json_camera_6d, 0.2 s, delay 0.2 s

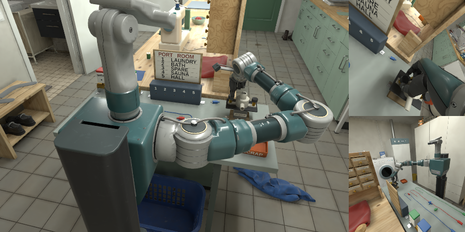R 260 -94 1084, 0 82 58, 15 -57 81, 10, tips 17 30 124, 15 65 125, 7 44 65, -10 41 58, -22 41 53. Base. Camera 1558, 0 -82 -58
{"arm": {"position": [0.260, -0.094, 1.084], "rotation": [-0.989, -0.087, 0.119, 0.147, -0.571, 0.808], "gripper": 0.010, "thumb": [0.017, 0.030, 0.124], "index": [0.015, 0.065, 0.125], "middle": [0.007, 0.044, 0.065], "ring": [-0.010, 0.041, 0.058], "little": [-0.022, 0.041, 0.053]}, "base": [0.000, 0.000, 0.000]}

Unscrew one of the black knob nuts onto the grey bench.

{"arm": {"position": [0.260, -0.095, 1.084], "rotation": [-0.816, 0.335, -0.471, -0.578, -0.478, 0.661], "gripper": 0.000, "thumb": [0.017, 0.031, 0.123], "index": [0.015, 0.064, 0.124], "middle": [0.007, 0.044, 0.064], "ring": [-0.010, 0.041, 0.057], "little": [-0.021, 0.041, 0.052]}, "base": [0.000, 0.000, 0.000]}
